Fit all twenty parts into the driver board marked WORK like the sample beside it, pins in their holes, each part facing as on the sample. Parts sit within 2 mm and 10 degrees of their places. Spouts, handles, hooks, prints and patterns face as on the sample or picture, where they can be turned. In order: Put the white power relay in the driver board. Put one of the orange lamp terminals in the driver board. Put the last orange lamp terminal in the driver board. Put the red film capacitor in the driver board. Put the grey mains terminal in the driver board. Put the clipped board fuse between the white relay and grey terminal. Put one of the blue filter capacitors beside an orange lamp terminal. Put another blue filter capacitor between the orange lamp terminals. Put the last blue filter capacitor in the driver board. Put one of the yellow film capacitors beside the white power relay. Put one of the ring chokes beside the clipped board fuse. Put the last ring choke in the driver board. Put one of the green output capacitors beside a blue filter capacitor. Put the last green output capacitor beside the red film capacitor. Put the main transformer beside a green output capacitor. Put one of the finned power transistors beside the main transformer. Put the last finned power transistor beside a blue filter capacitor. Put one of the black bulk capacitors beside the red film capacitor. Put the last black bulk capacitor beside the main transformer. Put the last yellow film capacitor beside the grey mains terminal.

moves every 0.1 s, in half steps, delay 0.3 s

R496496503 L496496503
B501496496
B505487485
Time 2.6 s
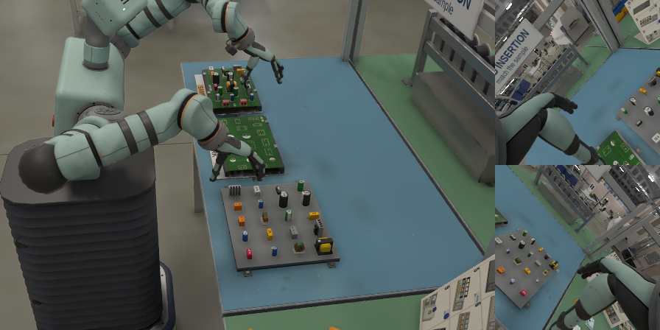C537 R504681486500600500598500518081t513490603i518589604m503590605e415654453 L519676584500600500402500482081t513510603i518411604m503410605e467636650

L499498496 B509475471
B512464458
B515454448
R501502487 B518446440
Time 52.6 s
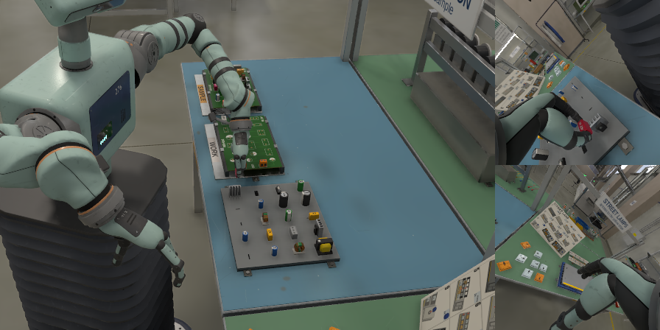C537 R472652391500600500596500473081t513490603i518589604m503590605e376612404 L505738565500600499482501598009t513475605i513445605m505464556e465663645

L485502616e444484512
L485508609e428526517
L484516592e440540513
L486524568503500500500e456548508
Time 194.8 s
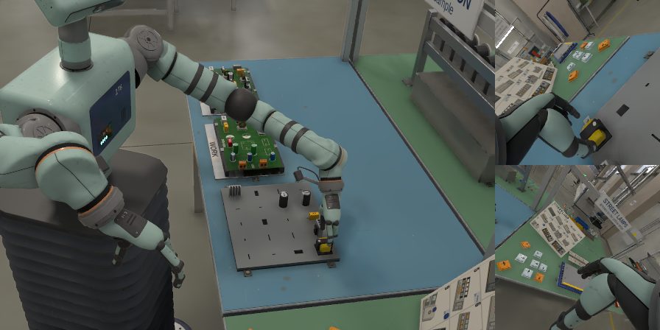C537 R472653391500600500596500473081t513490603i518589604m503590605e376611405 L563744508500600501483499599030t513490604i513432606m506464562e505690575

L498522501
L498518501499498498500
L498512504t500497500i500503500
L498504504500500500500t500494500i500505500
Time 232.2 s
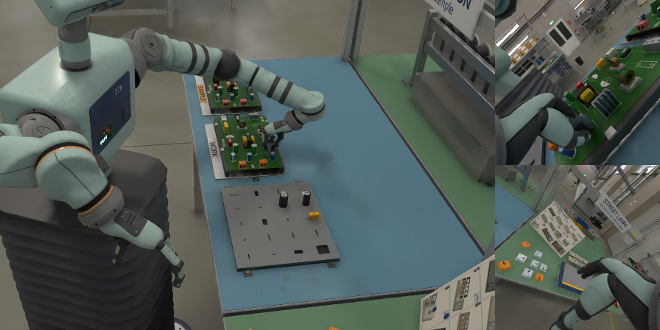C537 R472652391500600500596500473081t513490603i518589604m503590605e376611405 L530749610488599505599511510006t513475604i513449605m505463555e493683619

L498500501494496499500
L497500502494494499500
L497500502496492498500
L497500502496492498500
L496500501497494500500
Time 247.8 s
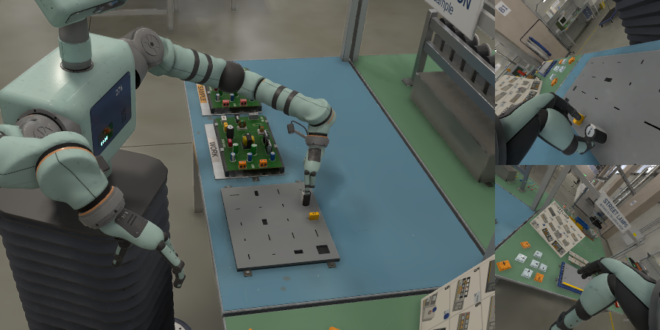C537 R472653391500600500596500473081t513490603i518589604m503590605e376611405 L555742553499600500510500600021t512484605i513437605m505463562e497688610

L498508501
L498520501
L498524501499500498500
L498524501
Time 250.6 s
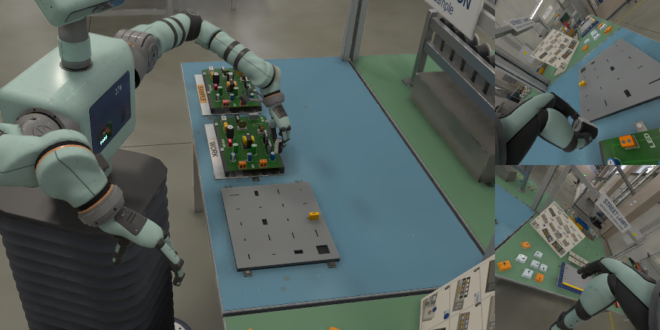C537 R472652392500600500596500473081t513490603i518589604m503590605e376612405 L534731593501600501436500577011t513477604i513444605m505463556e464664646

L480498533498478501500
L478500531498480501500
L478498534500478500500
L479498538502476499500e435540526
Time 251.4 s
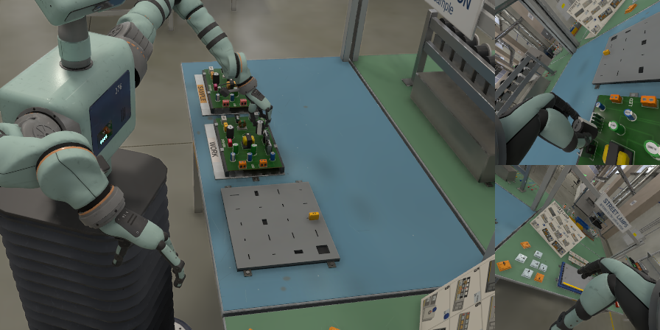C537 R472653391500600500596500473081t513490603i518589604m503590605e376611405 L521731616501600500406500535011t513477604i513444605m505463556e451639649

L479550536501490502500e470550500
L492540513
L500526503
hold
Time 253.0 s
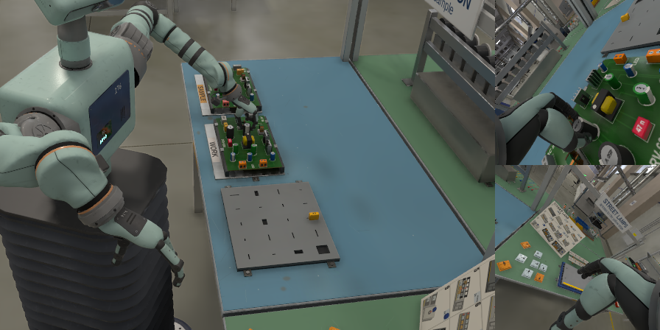C537 R472652391500600500596500473081t513490603i518589604m503590605e376611405 L512745632500600501401500511011t513477604i513444605m505463556e430661652

hold
L498498501
hold
hold
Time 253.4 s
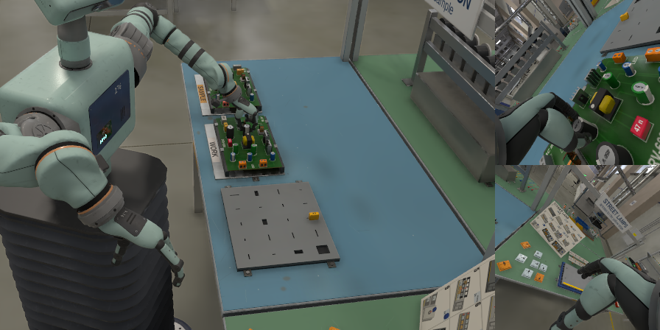C537 R472652391500600500596500473081t513490603i518589604m503590605e376611405 L512746632500600501401500511011t513477604i513444605m505463556e430662652

Lt500495499i501506499
Lt500498500i500502500
Lt500501500i500499500
Lt500501500i500499500
Lt500502500i500498500
Lt500503500i500498500
Lt500504500i500497500
Lm500500501
Lm500500504
Li500499500m500500505
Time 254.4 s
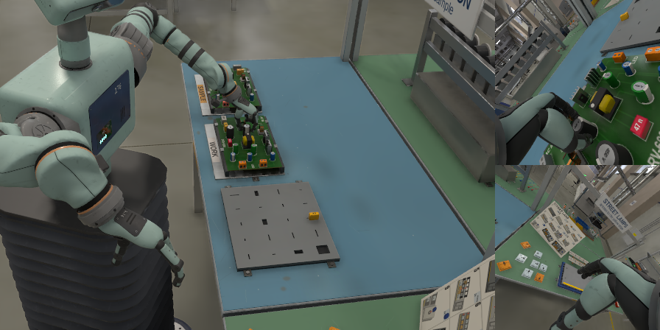C537 R472652391500600500596500473081t513490603i518589604m503590605e376611405 L512746632500600501401500511015t513479604i513442606m505463556e430662652

L500496500m500500505
L500488500
L500476500m500500502
L499460498
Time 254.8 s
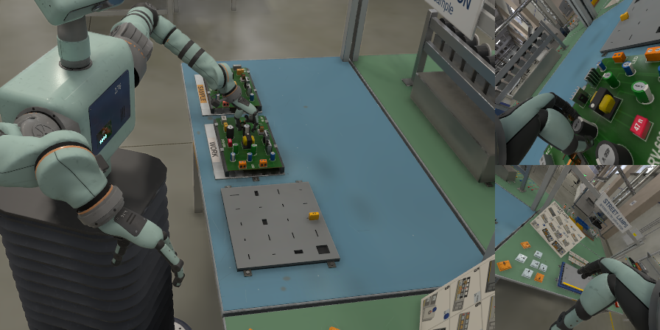C537 R472652391500600500596500473081t513490603i518589604m503590605e376611405 L512746632500600501401500511019t513482604i513439606m505463559e430662652

L502452493
L516466465
L532484433500498500500t500502500i500498500
L545494411500494500500t500504500i500496500
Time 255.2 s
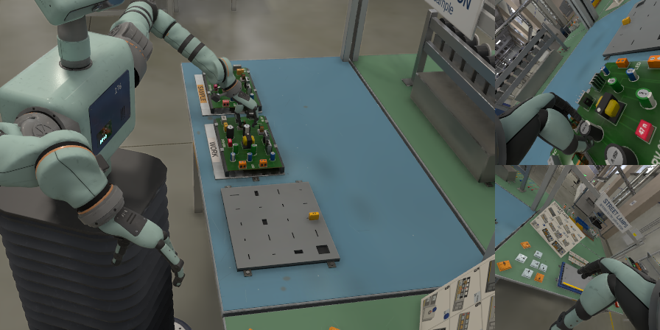C537 R472652392500600500596500473081t513490603i518589604m503590605e376611405 L512740632500600501401500511019t513483604i513439606m505464562e430658652

L551496399500490500500
L555496394499490498500
L554496392499490498500
L554496389500490500500
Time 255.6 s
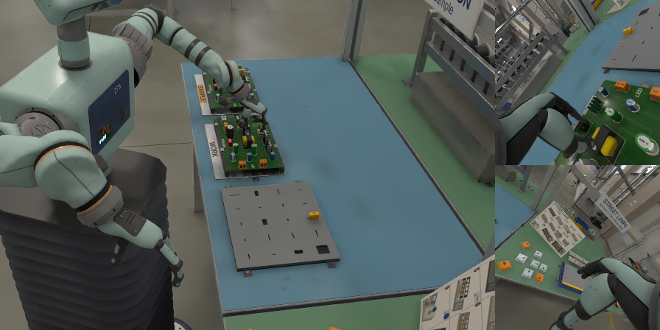C537 R471652391500600500596500473081t513490603i518589604m503590605e376611405 L518737619500600501400499509021t512484604i513437606m505463562e435664652

L554496389500490500500
L554496392499490498500
L554494392499490498500
L554494392499490498500
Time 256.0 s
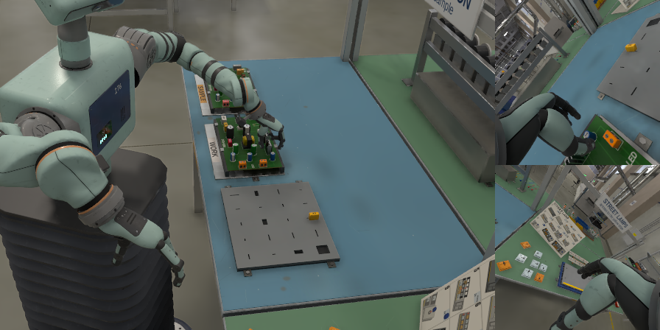C537 R472652391500600500596500473081t513490603i518589604m503590605e376611405 L532737593499600501400499499025t512486604i513435606m505463562e452682644

L554496392499490498500
L554496392500490500500
L552498393500490500500
L549506398499490498500
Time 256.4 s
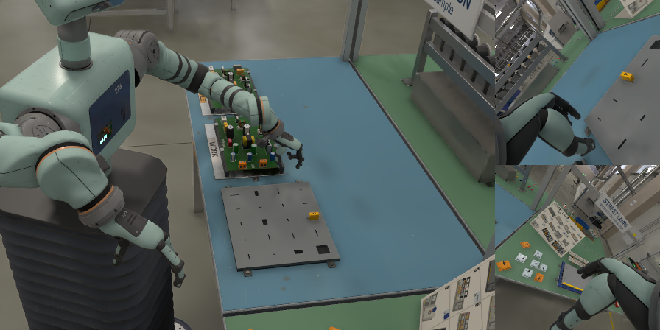C537 R472652391500600500596500473081t513490603i518589604m503590605e376611405 L542737571500600501400500492025t512486604i513435606m505463562e471698627

L544516409499492498500
L532530436
L518540461
L508536487
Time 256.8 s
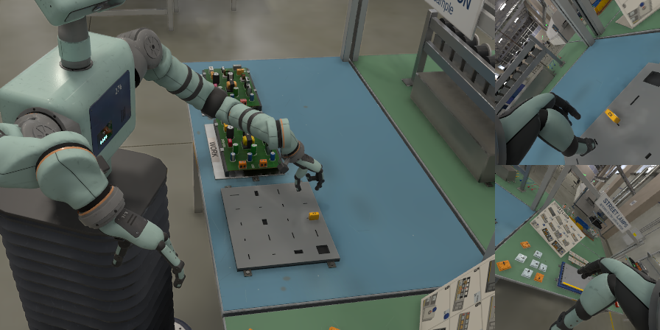C537 R472653391500600500596500473081t513490603i518589604m503590605e376611405 L556739545499600501401499484025t512486604i513435606m505463562e486705603

L501526502
L498514504
hold
hold
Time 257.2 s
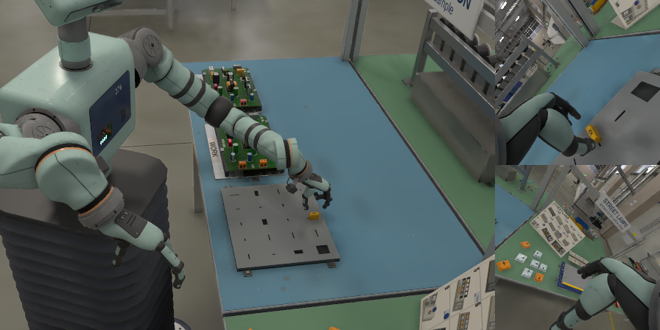C537 R472653391500600500596500473081t513490603i518589604m503590605e376611405 L560746537499600501401500483025t512486604i513435606m505463562e490706592

hold
hold
hold
L499498506
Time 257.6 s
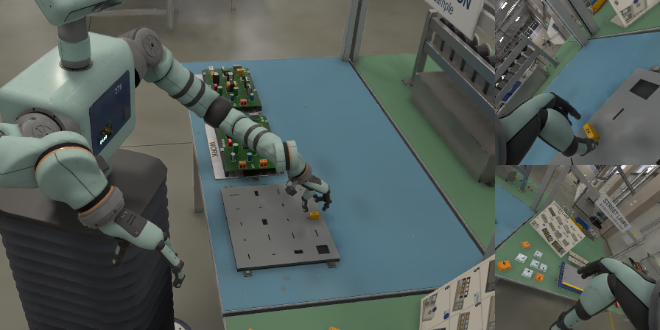C537 R472653391500600500596500473081t513490603i518589604m503590605e376611405 L560748537500600501401500483025t512486604i513435606m505463562e489706592

hold
hold
hold
L500506503498500507500
L502514503498500514500
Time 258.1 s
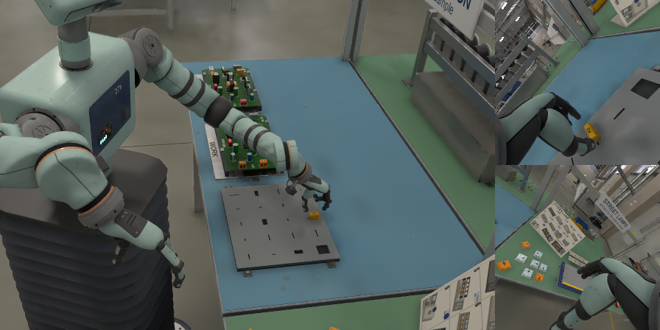C537 R472653391500600500596500473081t513490603i518589604m503590605e376611405 L560748538500600500401500483025t512486604i513435606m505463562e489706592

L501516502
L500516503500500503500
L497514502
L497510502
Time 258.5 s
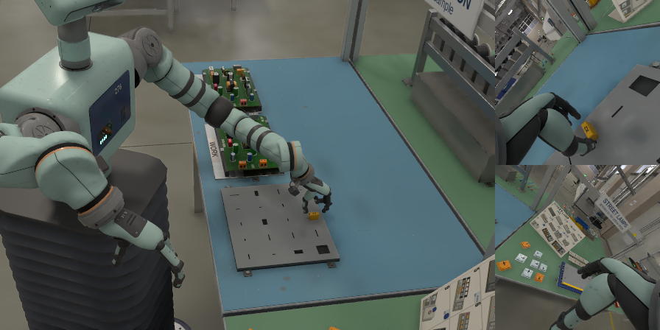C537 R472653391500600500596500473081t513490603i518589604m503590605e376611405 L560750538494600500402494483025t512486604i513435606m505463562e490706591

hold
hold
hold
Lt500494500i500506500
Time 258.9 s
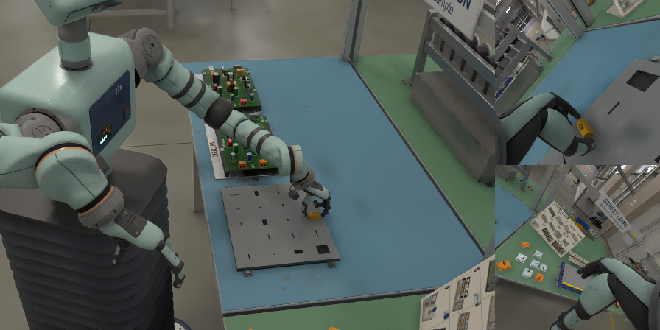C537 R472653391500600500596500473081t513490603i518589604m503590605e376611405 L560753538493600500402493483025t512486604i513435606m505463562e490706590

hold
Lt500494500i500506500
Lt500495500i500506500
Lt500496500i500506500
Lt500501500i500506500
Lt500495499i500506499
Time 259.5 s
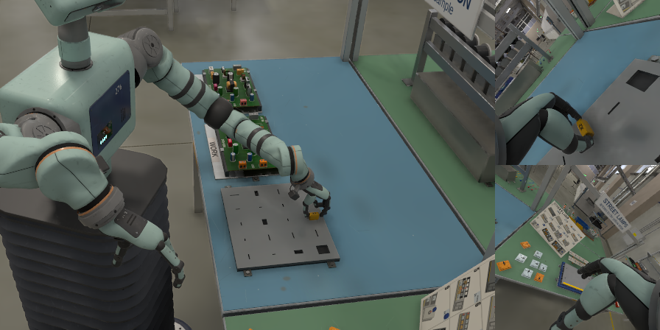C537 R472653391500600500596500473081t513490603i518589604m503590605e376611405 L560753538493600500402493483017t513481604i513440606m505463562e490706590

Lt501484496i502516495m500500498
L498498501t503473491i504525489m500500497
Lt503470488i505528487
Lt504469488i505528487m500500497
Lt503470488m500500497
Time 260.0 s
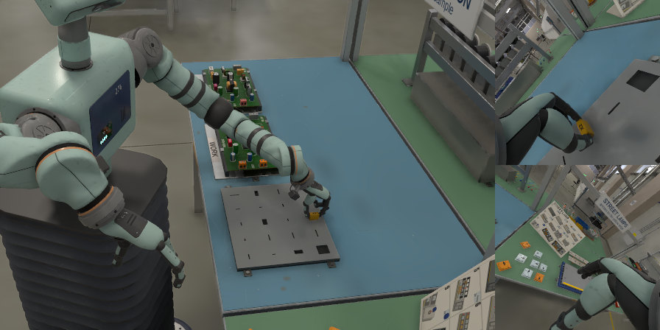C537 R472653391500600500596500473081t513490603i518589604m503590605e376611405 L560753538493600500402493483013t512480605i513445606m505463562e490706590

hold
Lm500500497
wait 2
L500496503m500500498
L501494502
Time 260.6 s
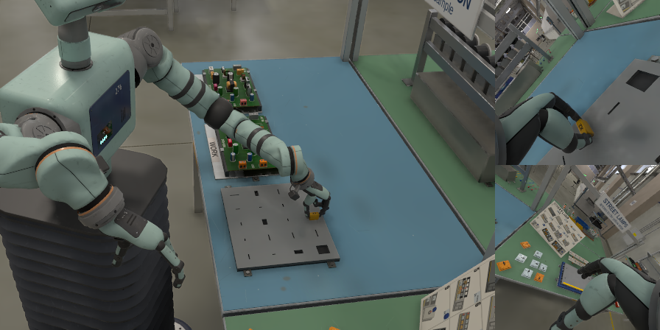C537 R472653391500600500596500473081t513490603i518589604m503590605e376611405 L560753538493600500402493483012t512479604i513446605m506463556e490706590

L502494503
L504492502m500499499
L505492504e510492503
L505490504
L505490504
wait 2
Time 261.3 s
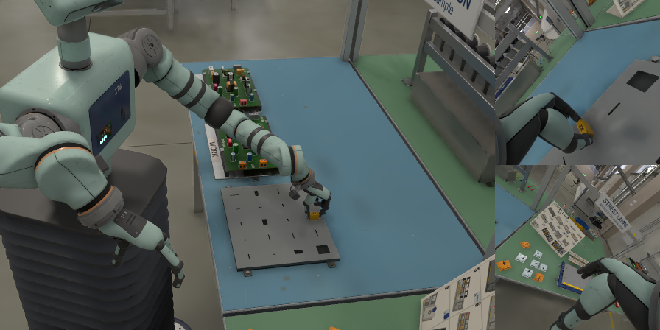C537 R472653391500600500596500473081t513490603i518589604m503590605e376611405 L560753538493600500402493483013t512480605i513447605m506463553e490706591

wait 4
L505490504498500501500i505525488
L507490502
L507490502500500503500
L508490504
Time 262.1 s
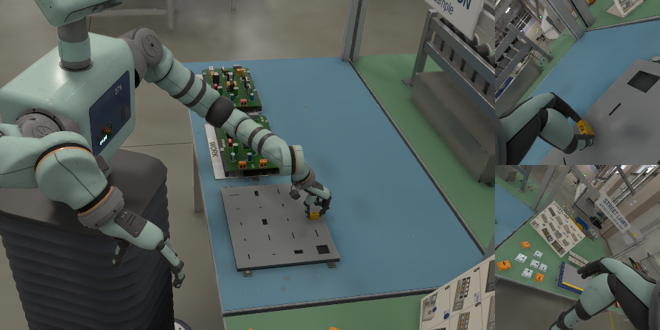C537 R472653391500600500596500473081t513490603i518589604m503590605e376611405 L560753538493600500402493483013t512481605i513448605m506462553e491706591

L508488504498500501500
L508488504498498501500
hold
L507488502500500500500i504523489
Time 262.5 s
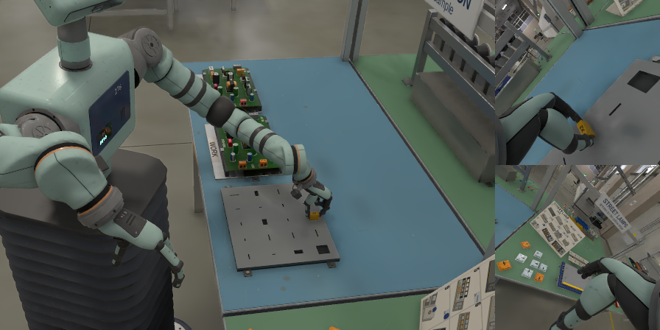C537 R472652391500600500596500473081t513490603i518589604m503590605e376611405 L561753538491600499402491483014t513482605i513448605m506462553e491705590

hold
hold
hold
hold
hold
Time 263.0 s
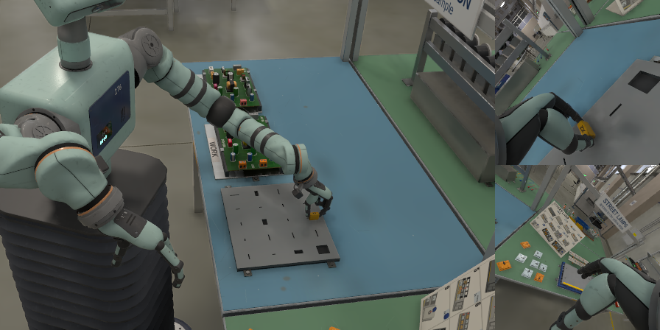C537 R472653391500600500596500473081t513490603i518589604m503590605e376611405 L561753538489599499402489483014t513482605i514449605m506462553e492705590

hold
hold
hold
hold
hold
hold
hold
hold
hold
hold
Lt504466487i503522490
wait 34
Li504521491
hold
hold
hold
hold
hold
hold
hold
hold
hold
hold
hold
hold
hold
hold
hold
hold
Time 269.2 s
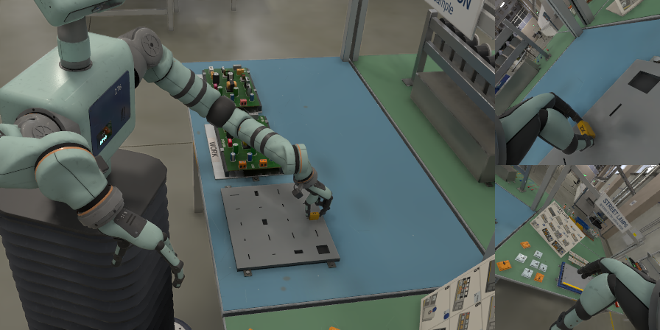C537 R472653391500600500596500473081t513490603i518589604m503590605e376611405 L561753538489599499402489483014t513482605i513449605m506462553e492705590

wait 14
L508488504500500500500
hold
L510488503498500501500
hold
hold
hold
L508488504500498500500
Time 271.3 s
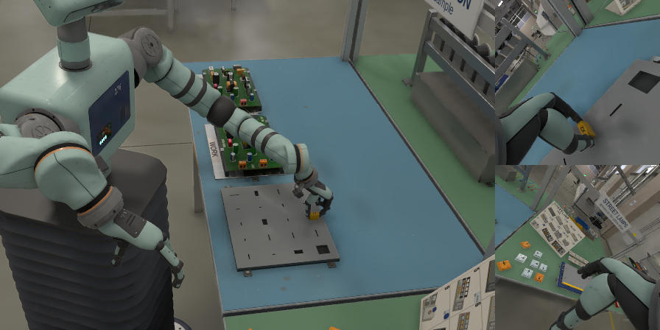C537 R472653391500600500596500473081t513490603i518589604m503590605e376611405 L561753538488599498402488483015t513483605i513449605m506462553e492705590

hold
L510488503500500500500
Lt503465486i503519491
Lt503465487i505524487
hold
